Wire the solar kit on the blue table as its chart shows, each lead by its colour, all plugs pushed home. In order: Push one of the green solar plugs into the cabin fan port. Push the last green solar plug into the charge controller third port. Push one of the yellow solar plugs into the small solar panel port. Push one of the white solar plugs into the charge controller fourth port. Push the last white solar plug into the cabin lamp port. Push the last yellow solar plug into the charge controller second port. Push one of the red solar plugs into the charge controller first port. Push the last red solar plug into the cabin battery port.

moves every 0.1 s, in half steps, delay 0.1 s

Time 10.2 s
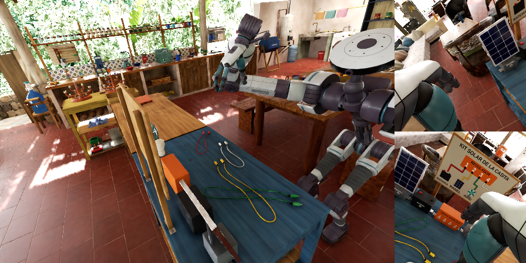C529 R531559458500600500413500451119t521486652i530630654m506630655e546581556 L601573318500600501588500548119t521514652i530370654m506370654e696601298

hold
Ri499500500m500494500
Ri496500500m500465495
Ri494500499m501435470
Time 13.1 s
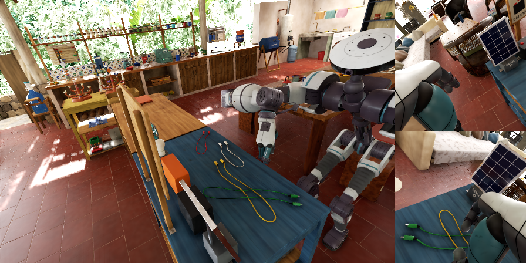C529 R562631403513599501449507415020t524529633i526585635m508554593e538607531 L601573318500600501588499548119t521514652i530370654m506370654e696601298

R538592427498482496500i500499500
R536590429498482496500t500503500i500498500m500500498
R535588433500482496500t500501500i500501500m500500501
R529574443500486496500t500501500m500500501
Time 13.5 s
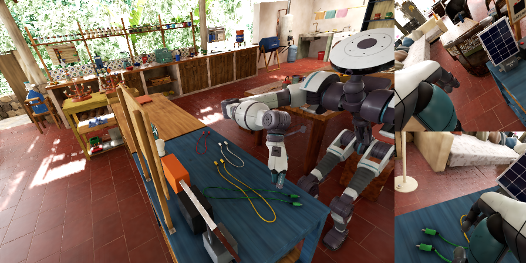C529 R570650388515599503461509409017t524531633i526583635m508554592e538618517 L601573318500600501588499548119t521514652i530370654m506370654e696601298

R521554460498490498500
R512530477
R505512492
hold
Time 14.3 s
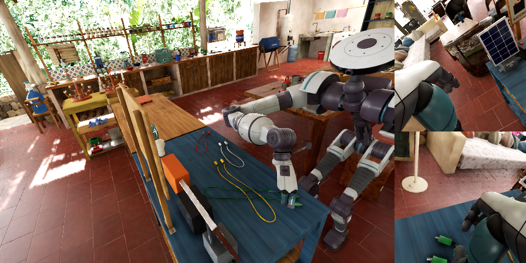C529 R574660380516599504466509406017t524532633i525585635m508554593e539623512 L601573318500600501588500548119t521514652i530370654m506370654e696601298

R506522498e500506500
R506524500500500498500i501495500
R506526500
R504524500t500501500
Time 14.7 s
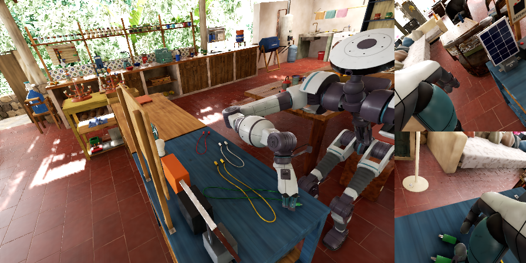C529 R575665380517598504466509406010t524537633i526578635m508554593e539625512 L601573318500600501588500548119t521514652i530370654m506370654e696601298

R502520500t500502500
R500514500t500502500
Rt500500499i500497499m500500499
Rt501504498i501494498m500500496
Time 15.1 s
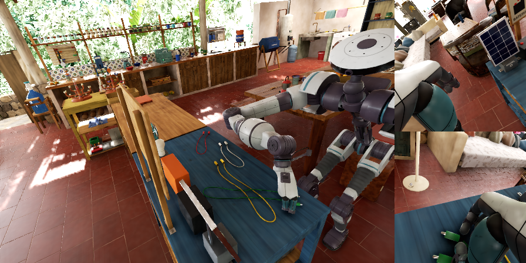C529 R576668380517598504466509406007t524538633i527577635m508554593e539627512 L601573318500600501588500548119t521514652i530370654m506370654e696601298

R500502500t501506497i501492497
Rt500500501i500502501m500500501
Ri499505502
hold
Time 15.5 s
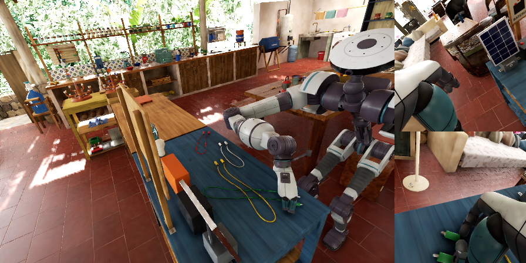C529 R576668380517598504466509406004t525540633i527575634m508554592e539627512 L601573318500600501588500548119t521514652i530370654m506370654e696601298

R500502500t499498501i499503501m500500501
R500504500
Rt499500500i499502501
Rt500501500i499503502
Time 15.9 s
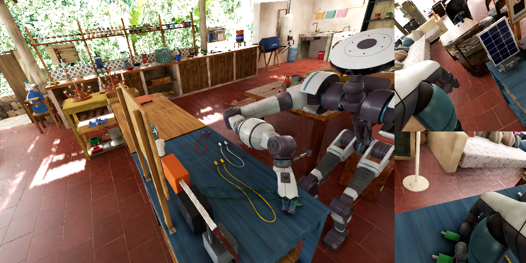C529 R576668380517598503466509406006t524539633i527576634m508554593e539627512 L601573318500600501588500548119t521514652i530370654m506370654e696601298

hold
hold
Ri499503502
hold
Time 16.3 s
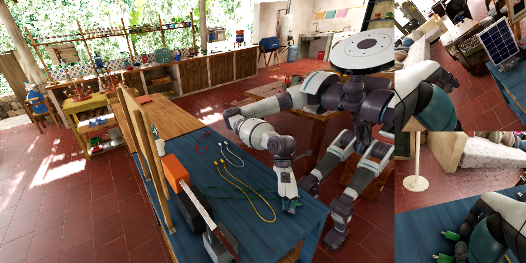C529 R576668380517598503466509406005t524540633i526576635m508554593e539627512 L601573318500600501588500548119t521514652i530370654m506370654e696601298

Ri499504503
hold
hold
hold
Rt500502500i500500501
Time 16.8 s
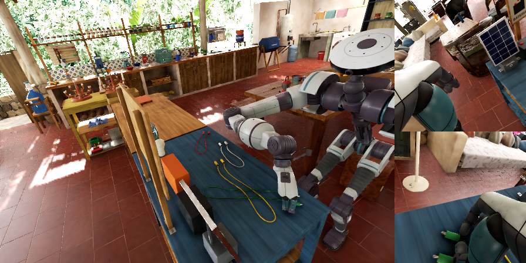C529 R576668380517598503466509406005t524540633i526576635m508554593e539627512 L601573318500600501588500548119t521514652i530370654m506370654e696601298

Rt500505500i500496501
Ri500495500
R500506500t500504500i500495500
Rt500503500i500495500
Rt500503500i500496501
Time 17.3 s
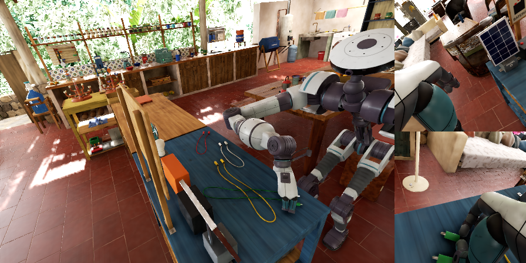C529 R576668379517598503466509406000t524545634i527571635m508554593e539627512 L601573318500600501588500548119t521514652i530370654m506370654e696601298

Rt500504500i500496501
Rt500501499i500499500
Rt501505497i501495498m500500497
Rt502509495i502492496m500499496
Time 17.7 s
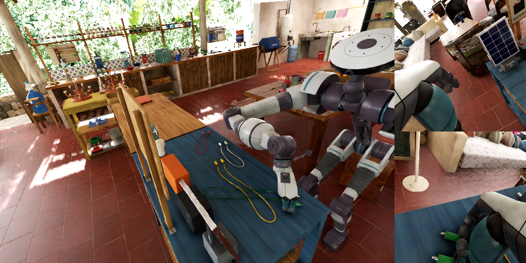C529 R576668380517598503466509406000t524546634i527568635m508554593e539627512 L601573318500600501588500548119t521514652i530370654m506370654e696601298

Rm500500496
Rm500500496
Rm500500496
Rm500500496
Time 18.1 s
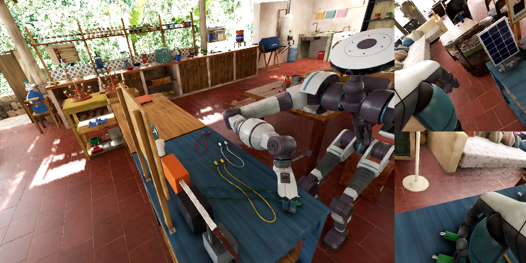C529 R576668380517598503466509406000t524547633i528567635m509554587e539627512 L601573318500600501588500548119t521514652i530370654m506370654e696601298

Rm500500496
hold
Rm500500496
hold
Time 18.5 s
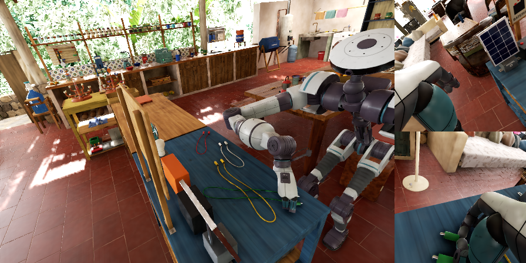C529 R576668380517598503466509406000t524547633i529567635m509554582e539627512 L601573318500600501588500548119t521514652i530370654m506370654e696601298

hold
R500500500m500502498
R498490504500502500500
R489478513500506500500t501508496i500494497
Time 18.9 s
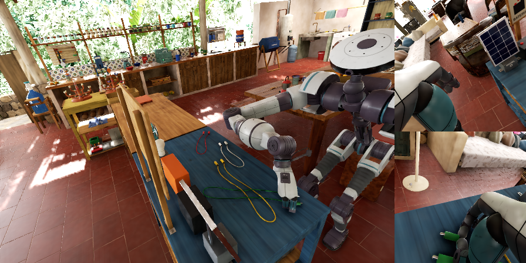C529 R576668380517598504466509406000t524547633i529567635m509555579e539627512 L601573318500600501588500548119t521514652i530370654m506370654e696601298

R470462531500516500500t501505498i500497499
R452452550498526500500t501504498
R436446572498536500500m500500501
R423450585498542500500
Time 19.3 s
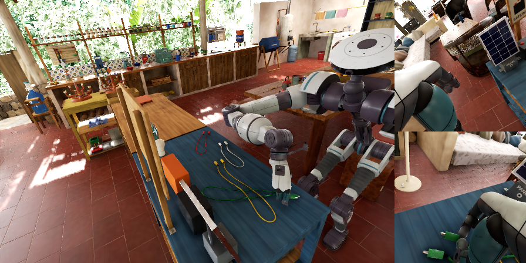C529 R568660387517598500453508412000t524546634i528567635m509556578e539622523 L601573318500600501588500548119t521514652i530370654m506370654e696601298

R417458589498546502500t501506497i500496498
R415470591498548502500i500495498
R413482593498548502500t501507496i501494497e521478589
R411492594498550502500t501508496m500500499e523480588
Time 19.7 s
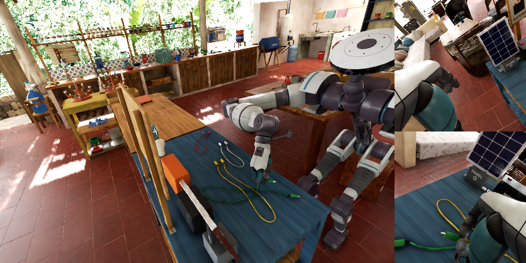C529 R551652406516598492427506432000t523546634i528567635m509556579e542618543 L601573318500600501588500548119t521514652i530370654m506370654e696601298

R410496596498550502500t502509496i502493496
R412498596498550502500t502507497i501494497
R412496596500552504500t501504498i500497498m500499502
R412498596500552504500m500499504
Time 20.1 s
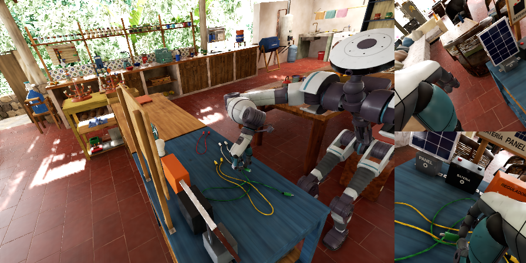C529 R531651425511598485407505463000t524547633i528567635m509556578e548615560 L601573318500600501588500548119t521514652i530370654m506370654e696601298

R412496596500550504500m500499505
R412498596500550502500e524484548
R411500594500550504500m500500503e522486542
R411502594500550504500e519490535
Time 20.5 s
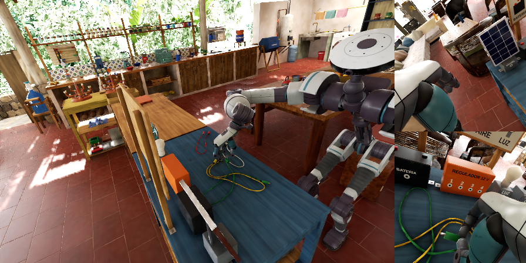C529 R512650445503598482400503499000t523547633i528567635m509555584e554612571 L601573318500600501588500548119t521514652i530370654m506370654e696601298

R413506593500550504500e516496527
R413506591502550504500e509496515
R411506592502550504500e507500511
R411508592502550504500e505500508
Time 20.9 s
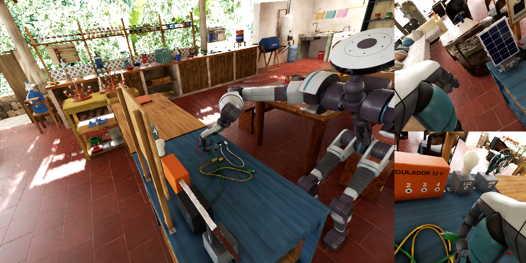C529 R494651465495598482406501535000t523547633i528567635m509555585e556612576 L601573318500600501588500548119t521514652i530370654m506370654e696601298

R411508594502552506500e500498500
R411508592502552506500
R411508592502550504500
R411508592502548504500
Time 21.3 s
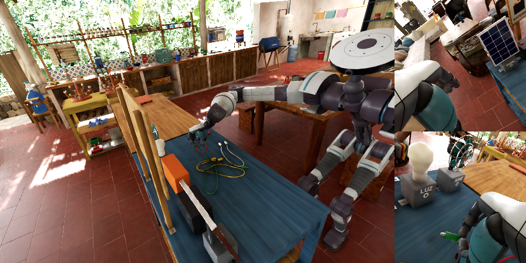C529 R474652484486598485425499566000t523547633i528567635m509555585e556612576 L601573318500600501588500548119t521514652i530370654m506370654e696601298

R413512591502548504500
R413516587502548504500
R415522583504546504500
R424526577504540504500
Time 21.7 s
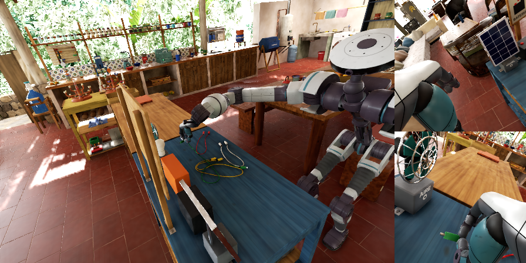C529 R456655504481598491452498588000t523547633i528567635m509555585e553613570 L601573318500600501588500548119t521514652i530370654m506370654e696601298

R442522557504530504500
R463514535502518504500
R483504513502508504500
hold
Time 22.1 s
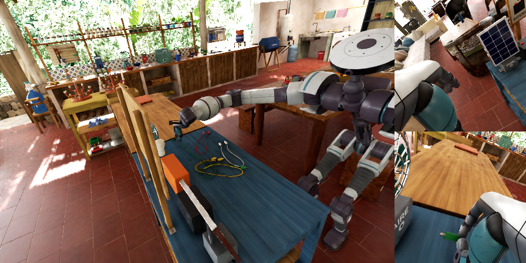C529 R445658515478598497470497595000t523547633i528567635m509555585e551614566 L601573318500600501588500548119t521514652i530370654m506370654e696601298

R500500498
Rm500500499
Rm500500498
Rm500500497
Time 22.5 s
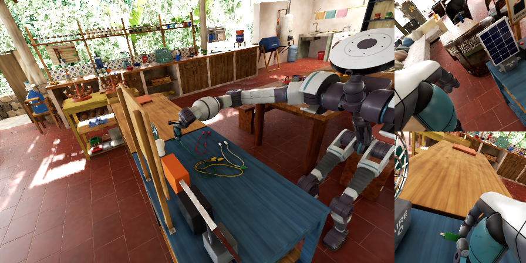C529 R444658515478597497470496595000t523547633i528567635m509555584e551614566 L601573318500600501588500548119t521514652i530370654m506370654e696601298

R496502498500500498500
R485502491502502496500
R472502480503502494500
R457504467505502492500
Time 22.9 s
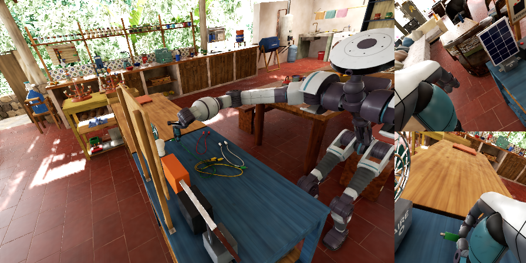C529 R443659514480598498471496596000t523547633i528567635m509555582e549615561 L601573318500600501588500548119t521514652i530370654m506370654e696601298

R451506464507502489500e461480417
R457504469507502491500e466472425
R470498480506502496500m500500501e477478446
R485500491
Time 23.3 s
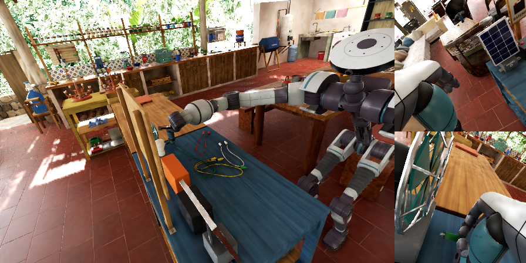C529 R434660507487599503472494596000t523547633i528567635m509555582e542611546 L601573318500600501588499548119t521514652i530370654m506370654e696601298

R496500498500500500500m500500502
hold
R500500500m500500499
R498500498
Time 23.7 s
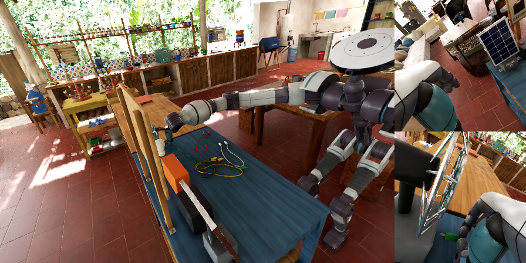C529 R433660507488599503472493596000t523547633i528567635m509555584e542610545 L601573318500600501588500548119t521514652i530370654m506370654e696601298

R492500495498500504500
R487498491m500500499
R485498491498500502500
R485500491
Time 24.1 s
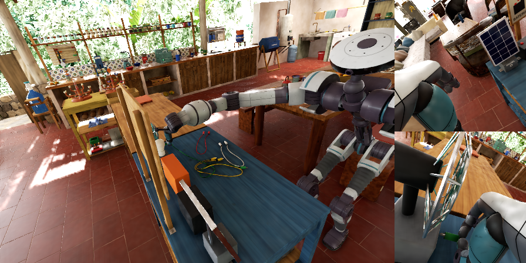C529 R431660505486599502472494596000t523547633i528567635m509555582e541610543 L601573318500600501588500548119t521514652i530370654m506370654e696601298

R487500491
R485500487
R483498485
R481500486t503504498i501495498
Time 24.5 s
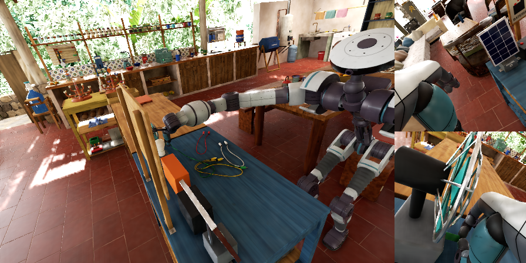C529 R428660504486599502472494596000t521548633i527568636m509555582e540610539 L601573318500600501588500548119t521514652i530370654m506370654e696601298

Rt504505498
Ri501494497
Ri501493497
Rt505506497i502492496
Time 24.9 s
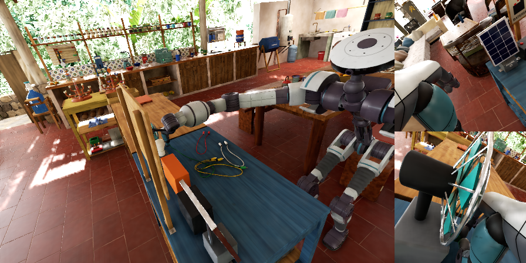C529 R427660504485599502473494596000t520548633i527569636m509555582e540610538 L601573318500600501588500548119t521514652i530370654m506370654e696601298

Rt505505497i502493496
R498500494t504498500i500500498m500500503
R502500496t503489502i498510499m500500507
R502498496t502484501i497516500m500499510
R502494496t503484501i498515500m500500508
